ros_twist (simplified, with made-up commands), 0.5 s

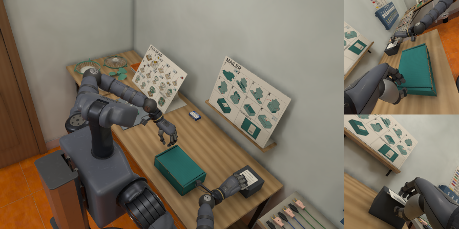R 622 -245 78, 81 -7 -58, 57 -5 82, 31, tips 15 24 125, 21 70 126, 4 70 125, -12 70 121, -28 72 109. L 463 125 129, -3 -10 -99, -46 89 -7, 13, tips 15 -35 123, 21 -62 124, 4 -64 124, -12 -65 122, -28 -67 110. Base. Camera -234 -599 1211, 53 54 -66, 77 -64 9

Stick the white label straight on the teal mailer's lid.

right_twist: {linear: {x: 0.000, y: 0.000, z: 0.000}, angular: {x: 0.00, y: 0.00, z: 0.00}}
right_gripper: {position: 0.015}
right_thumb: {thumb_x: 0.000, thumb_y: 0.019, thumb_z: 0.000}
right_index: {index_x: -0.001, index_y: -0.022, index_z: 0.000}
right_middle: {middle_x: 0.000, middle_y: -0.015, middle_z: 0.001}
right_ring: {ring_x: 0.000, ring_y: -0.014, ring_z: 0.000}
right_little: {little_x: 0.000, little_y: -0.018, little_z: 0.000}
left_twist: {linear: {x: 0.000, y: 0.000, z: 0.000}, angular: {x: 0.00, y: 0.00, z: 0.00}}
left_gripper: {position: 0.020}
left_thumb: {thumb_x: -0.002, thumb_y: 0.033, thumb_z: 0.011}
left_index: {index_x: 0.000, index_y: -0.016, index_z: 0.005}
left_middle: {middle_x: 0.000, middle_y: -0.007, middle_z: 0.005}
left_ring: {ring_x: 0.000, ring_y: 0.000, ring_z: 0.000}
left_little: {little_x: 0.000, little_y: 0.000, little_z: 0.000}
cmd_vel: {linear: {x: 0.000, y: 0.000}, angular: {z: 0.000}}
